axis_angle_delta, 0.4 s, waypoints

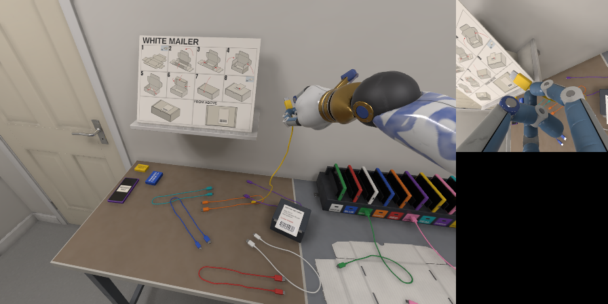R 528 85 493, 82 33 -47, -37 -33 -87, 11, tips 0 28 100, 7 1 143, -6 1 143. Base. Camera 26 166 720, 79 13 -60, 17 -99 0

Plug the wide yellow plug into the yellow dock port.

position: 0.2 -0.5 0.8; rotation: 0.37 0.06 -0.93 2.7; gripper: 0.0; thumb: 0.0 0.0 0.0; index: -0.4 -0.1 -0.2; middle: 0.4 0.0 -0.2
